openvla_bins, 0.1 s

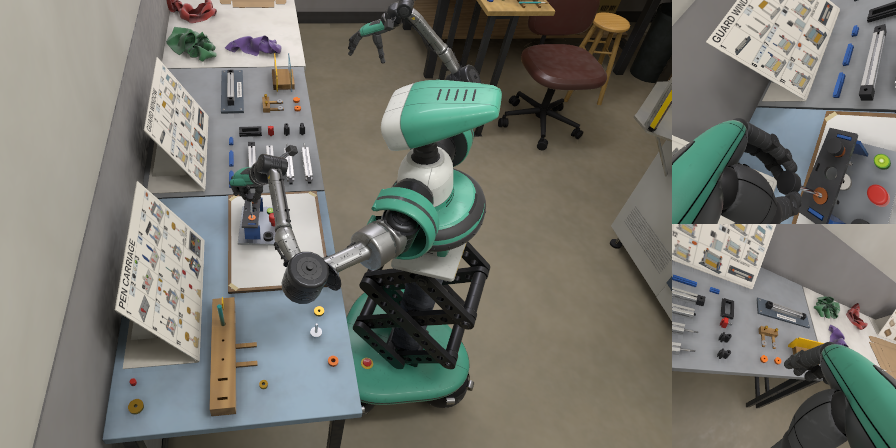R 106 -578 1852, -6 68 73, -92 -32 22, 96, tips 15 -12 123, 21 106 124, 4 106 125, -13 107 122, -28 104 102. L -250 -80 1574, -6 66 75, 80 48 -36, 17, tips 14 -30 124, 24 -62 126, 6 -62 126, -10 -43 56, -22 -42 51. Base. Camera 1286, 6 -68 -73

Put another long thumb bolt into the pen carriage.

128 128 128 128 128 128 255 128 128 128 128 128 128 128 128 128 128 128 128 128 128 128 128 128 128 128 128 128 6 128 128 128 128 128 128 128 128 128 128 128 128 128 128 128 128 128 128
